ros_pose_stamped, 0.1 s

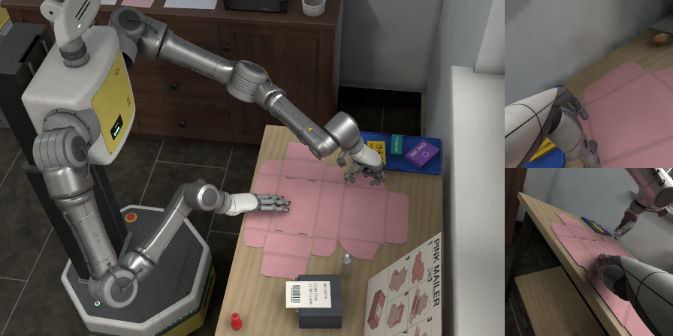R 491 -55 709, 12 7 -99, 88 46 14, 36, tips 32 111 93, 28 157 103, 4 170 105, -20 158 103. L 812 68 783, -18 -2 -98, -97 -14 18, 26, tips 15 -22 122, 17 -80 123, 6 -47 80, -11 -44 72. Base. Camera 806 -1146 2259, -17 63 -76, 98 19 -6
right_pose: {position: {x: 0.4911, y: -0.0554, z: 0.7086}, orientation: {x: 0.516, y: 0.853, z: 0.063, w: 0.034}}
right_gripper: {position: 0.0364}
right_thumb: {thumb_x: 0.0322, thumb_y: 0.1107, thumb_z: 0.0929}
right_index: {index_x: 0.0285, index_y: 0.1569, index_z: 0.1025}
right_middle: {middle_x: 0.0039, middle_y: 0.1697, middle_z: 0.1051}
right_ring: {ring_x: -0.0196, ring_y: 0.1583, ring_z: 0.1029}
left_pose: {position: {x: 0.8117, y: 0.0682, z: 0.7830}, orientation: {x: 0.754, y: -0.651, z: -0.060, w: 0.068}}
left_gripper: {position: 0.0259}
left_thumb: {thumb_x: 0.0149, thumb_y: -0.0215, thumb_z: 0.1222}
left_index: {index_x: 0.0169, index_y: -0.0804, index_z: 0.1231}
left_middle: {middle_x: 0.0065, middle_y: -0.0469, middle_z: 0.0802}
left_ring: {ring_x: -0.0109, ring_y: -0.0436, ring_z: 0.0717}
base: {forward: 0.0000, left: 0.0000, turn_left: 0.000}

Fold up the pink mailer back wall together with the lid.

right_pose: {position: {x: 0.4618, y: -0.0573, z: 0.6989}, orientation: {x: 0.514, y: 0.856, z: 0.038, w: 0.023}}
right_gripper: {position: 0.0424}
right_thumb: {thumb_x: 0.0290, thumb_y: 0.0992, thumb_z: 0.1069}
right_index: {index_x: 0.0291, index_y: 0.1552, index_z: 0.1045}
right_middle: {middle_x: 0.0049, middle_y: 0.1606, middle_z: 0.1157}
right_ring: {ring_x: -0.0191, ring_y: 0.1559, ring_z: 0.1057}
left_pose: {position: {x: 0.8115, y: 0.0683, z: 0.7837}, orientation: {x: 0.754, y: -0.651, z: -0.060, w: 0.067}}
left_gripper: {position: 0.0257}
left_thumb: {thumb_x: 0.0148, thumb_y: -0.0213, thumb_z: 0.1222}
left_index: {index_x: 0.0165, index_y: -0.0802, index_z: 0.1231}
left_middle: {middle_x: 0.0065, middle_y: -0.0468, middle_z: 0.0795}
left_ring: {ring_x: -0.0108, ring_y: -0.0430, ring_z: 0.0713}
base: {forward: 0.0000, left: -0.0001, turn_left: 0.000}
